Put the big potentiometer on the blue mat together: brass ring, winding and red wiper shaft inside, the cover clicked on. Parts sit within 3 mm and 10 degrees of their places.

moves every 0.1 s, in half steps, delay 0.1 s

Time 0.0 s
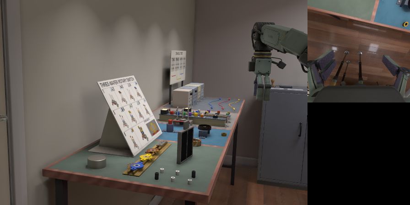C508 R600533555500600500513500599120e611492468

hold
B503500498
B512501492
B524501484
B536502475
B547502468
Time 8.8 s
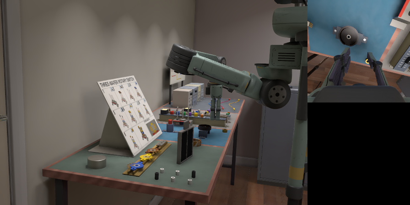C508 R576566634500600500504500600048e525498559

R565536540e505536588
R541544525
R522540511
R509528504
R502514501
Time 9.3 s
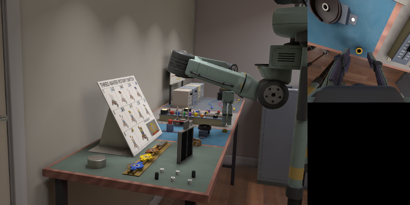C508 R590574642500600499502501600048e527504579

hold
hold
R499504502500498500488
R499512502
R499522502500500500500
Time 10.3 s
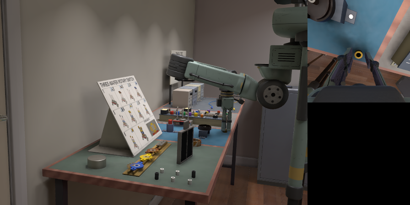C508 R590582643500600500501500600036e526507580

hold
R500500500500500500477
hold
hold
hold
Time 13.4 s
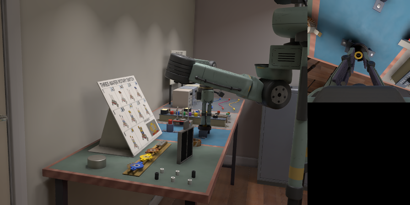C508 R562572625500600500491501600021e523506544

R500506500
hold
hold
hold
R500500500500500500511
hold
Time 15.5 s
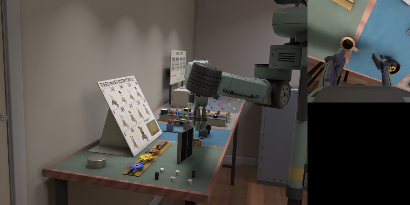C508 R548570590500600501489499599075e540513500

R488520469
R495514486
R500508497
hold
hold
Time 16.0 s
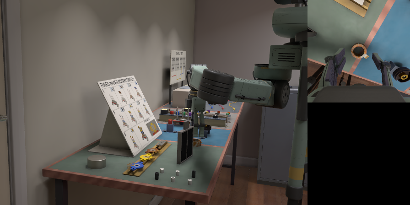C508 R545574583500600500488500599075e546517492

hold
R500506500500500500488
R498514499
R498524499
R500528500
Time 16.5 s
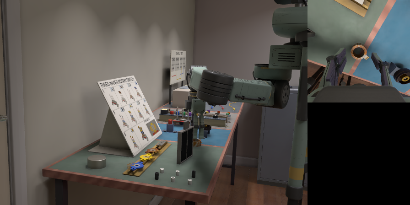C508 R545576583500600500488500599067e546517492

R500524503
R502518501500500500477
R500510500
hold
hold
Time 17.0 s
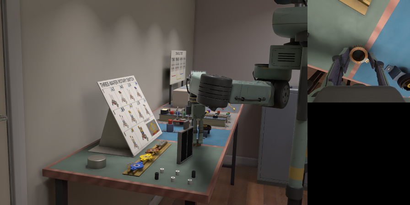C508 R545580583500600500488500599050e545520492

hold
hold
hold
hold
R500498500
R500490500500502500500
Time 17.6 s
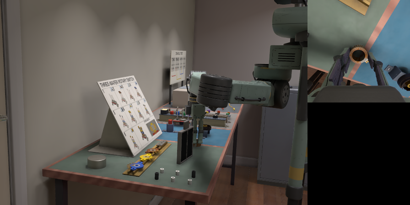C508 R545580583500600500488500599049e545520492

R500480500500506500500
R502462507500518500500
R505448516500534500500
R513442537500548500500
R521446555500556500500
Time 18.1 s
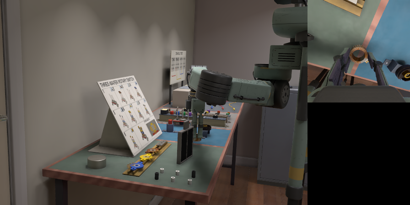C508 R546573584500600500500500600049e544517494

R528460573500560500500
R533474584500560500500
R533488586501560498500
R535494588501562498500
R535500588501560498500
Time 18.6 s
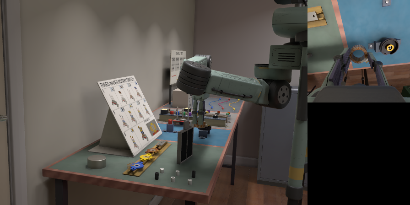C508 R553564602500600499550501587049e530512516

R532502585502558501500
R528508573502552501500
R523510559502542501500
R516512542503530500500
R509512522501518498500
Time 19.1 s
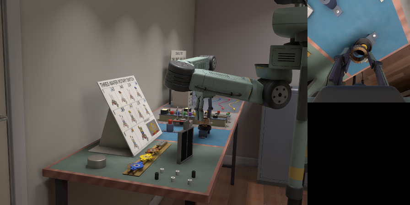C508 R561565622500600500585501553049e522513541

R504508508500510500500
hold
R500500500
hold
hold
R500506500
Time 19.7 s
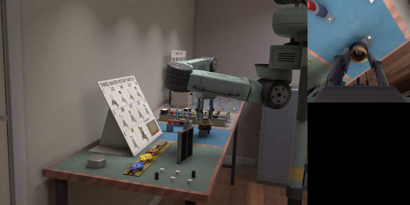C508 R562567625500600500589500545049e522515545

R501512498
R501514498
R500514500
hold
hold
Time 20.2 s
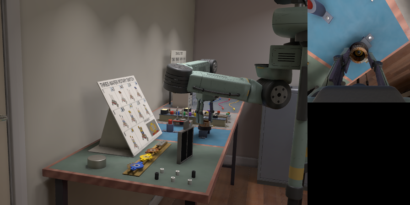C508 R562570625500600500589500546049e521516545

hold
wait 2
R500504500
R500508500
R500510500
R500508500
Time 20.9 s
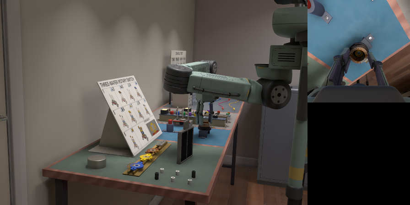C508 R562571625500600500589500546049e521516545

R501506498
R500502500501500498510
R500502500
hold
hold
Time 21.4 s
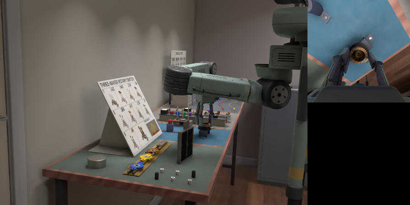C508 R562572625500600500589500546055e521517544

R500498500
R500490500
R497480500499498502484
R490468503499492502500
R477460508500486500500
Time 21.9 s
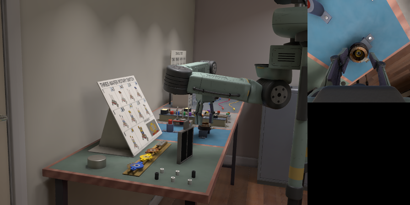C508 R562570625500600500589500546059e521516544

R450462518501480498500
R425470524500474500500
R409482530500470500500
R403492531500468500500
R399498533500468500500
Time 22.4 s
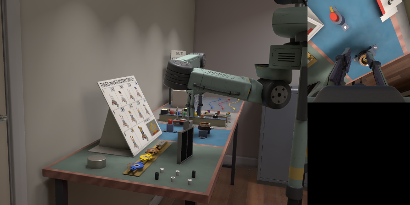C508 R548562630500600500579500562043e522512544

R405502532500470503500
R417508528500474503500
R432510525500478503500
R454514516502484501500
R476514509502490501500
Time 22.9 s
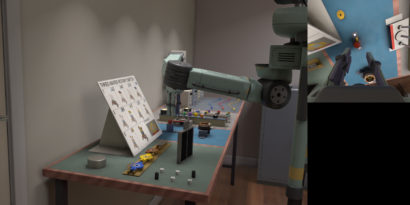C508 R525563637500600500561500580043e522513548

R490510503
hold
hold
hold
hold
R502506501500500500488
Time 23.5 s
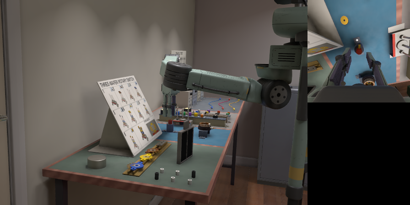C508 R521565638500600500557500582043e521514548

R502514501
R502524501
R500528500
R500526500
R500518500
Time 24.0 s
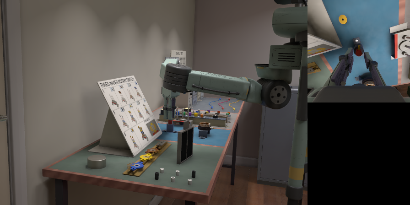C508 R522569638500600500557500582031e521516548

hold
R500502500
R500500500500500500478
hold
hold
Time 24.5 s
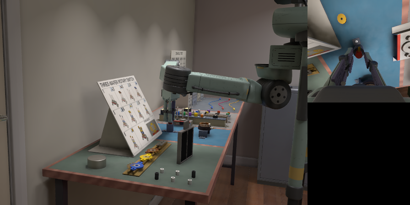C508 R522571638500600500557500582030e521517548

hold
hold
hold
hold
hold
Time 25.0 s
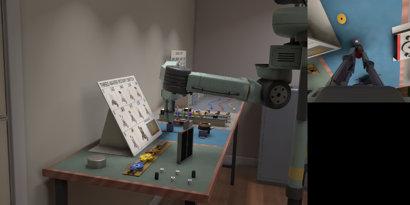C508 R522571638500600500557500582017e521517548

R500498500
R500490500
R500476500
R500460500
R500450500
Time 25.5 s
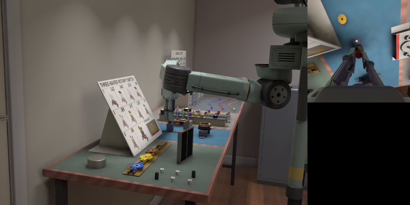C508 R522569638500600500557500582017e521516548

R503446500500498500500
R512448497500494500500
R535462489498490499500
R560476479498486499500
R586488471500480500500
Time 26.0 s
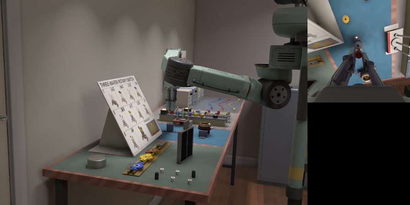C508 R525557637500600500554500584017e522509548

R599496466500476500500
R609500463498474499500
R610502464500474497500
R599506466500478497500
R583512472500480497500
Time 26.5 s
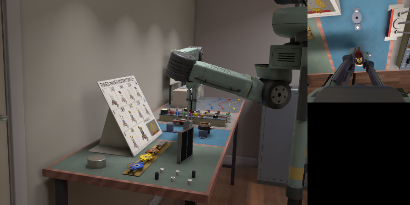C508 R550555629499600500536500593017e524504543

R552518483498486499500
R526522492498492499500
R508516499
R503506500501498498500
hold
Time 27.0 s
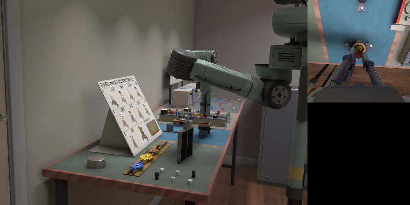C508 R562560625500600499526501597017e524503543

hold
R499508502
R499516502500498500500
R500518500
R500516500
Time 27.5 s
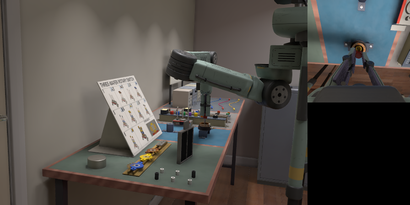C508 R562561625500600500525500597017e524504543

hold
R500504500
hold
hold
R500508500
R500516500
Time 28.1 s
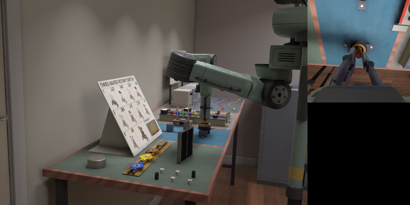C508 R562563625500600500524500597017e524505543

R500526500
R500528500
R500524500
R500516500
R500508500
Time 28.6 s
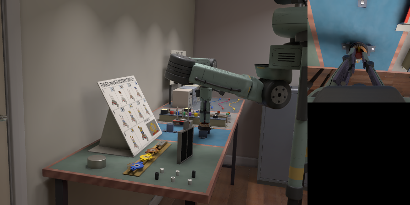C508 R562569625500600500524500597017e523507543

R500502500500500500510
hold
hold
hold
R500498500500500500540
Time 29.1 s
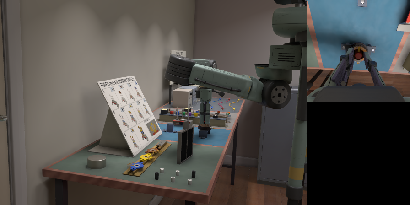C508 R562570625500600500524500597027e523508544

R500490500500500500540
R498476499500500500540
R496452495500498500540
R493432490500494500540
R485416477500492500500
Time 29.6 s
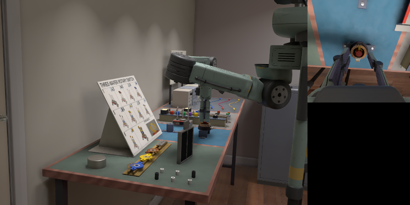C508 R561565625500600500524500597055e524505543

R472412460500490500500
R457422441500490500500
R447438427498490499500
R442456417498490499500
R437470409499490502500e538510401
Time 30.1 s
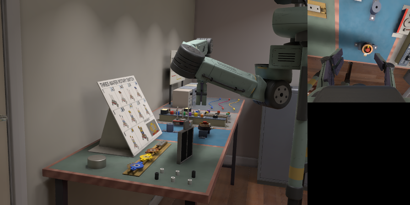C508 R553545613500600501516499599086e529500528

R434482407499490502500e554494393
R434492407497490500500e558496401
R434498407498490499500e563494410
R434500407500490500500e568494418
R434500404499488502500e566496427
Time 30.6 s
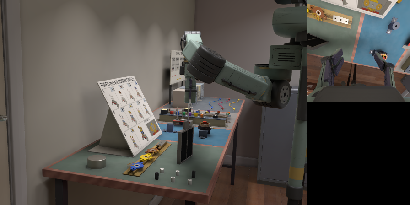C508 R537540590500600500507500600086e542501502

R434500404499490502500e568490438
R436500408497490500500e559492449
R434500407499490502500e549506457
R435502410499490502500e545500466
R431502408500490500500e547486473
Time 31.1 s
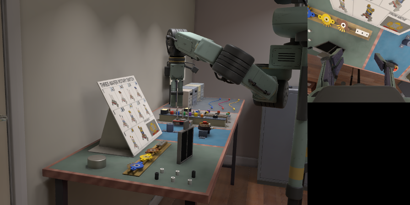C508 R520540566500600500498500600086e558501486

R429498411499490502500e534490480
R427498414499490502500e517504487
R422500418499490502500
R418502420499490502500
R415502430499490502500
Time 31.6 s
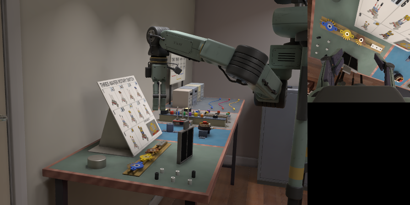C508 R502540543500600501489499599086e565501481

R411502435497490500500
R405500440497490500500
R400502444499490502500
R398510453499490502500
R399522455499490502500
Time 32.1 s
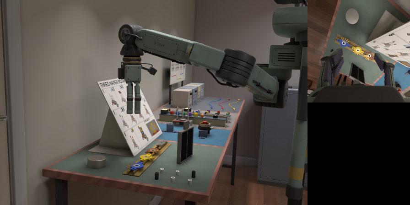C508 R479540526501600501481500598086e557502486

R407546461499490502500
R419568468498490503500
R439590478498490503500
R456598485499490502500
R475598494499490502500
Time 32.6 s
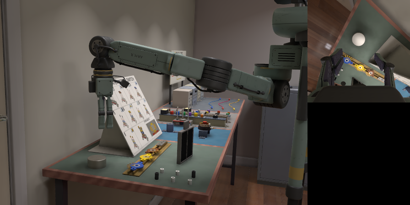C508 R458553515501600500472500596086e544509496

R486584499500492503500
R493560502500496503500
R497536500499496502500
R500518503
hold
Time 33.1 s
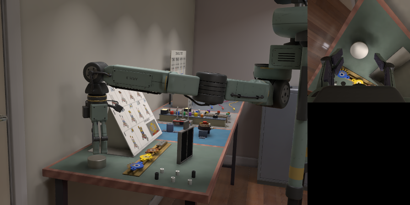C508 R454572514500600500466500594086e542518496

R499500502
hold
hold
R499510502500500500489
R497520500
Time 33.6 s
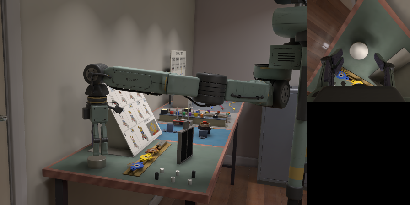C508 R454573514500600500466500594086e542519496

R497532500
R498534499
R500532500
R500524500
hold
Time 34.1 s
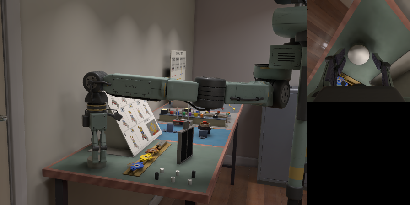C508 R454580514500600500466500594075e542523496

R500504500
R500500500
R500500500500500500477
hold
hold
hold
